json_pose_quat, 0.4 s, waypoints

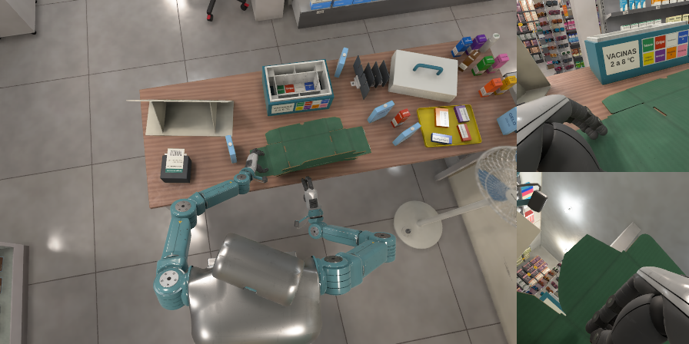R 453 -248 868, 89 8 -45, 44 4 89, 0, tips 12 41 122, 22 46 124, 4 51 125. L 572 -78 796, 15 -52 -84, -99 -11 -10, 63, tips 24 -14 124, 21 -89 126, 6 -94 124. Base. Camera 73 -11 2278, 29 -3 -96, -8 -100 0
{"right": {"position": [0.453, -0.248, 0.868], "rotation": [0.355, 0.574, 0.628, 0.388], "gripper": 0.000, "thumb": [0.012, 0.041, 0.122], "index": [0.022, 0.046, 0.124], "middle": [0.004, 0.051, 0.125]}, "left": {"position": [0.572, -0.078, 0.796], "rotation": [0.149, 0.706, -0.649, 0.241], "gripper": 0.063, "thumb": [0.024, -0.014, 0.124], "index": [0.021, -0.089, 0.126], "middle": [0.006, -0.094, 0.124]}, "base": [0.000, 0.000, 0.000]}

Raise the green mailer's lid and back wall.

{"right": {"position": [0.507, -0.239, 0.870], "rotation": [0.329, 0.591, 0.643, 0.359], "thumb": [0.013, 0.041, 0.122], "index": [0.022, 0.049, 0.125], "middle": [0.004, 0.050, 0.125]}, "left": {"position": [0.565, -0.078, 0.779], "rotation": [0.157, 0.706, -0.653, 0.226], "gripper": 0.069, "thumb": [0.015, -0.006, 0.124], "middle": [0.004, -0.089, 0.125]}}
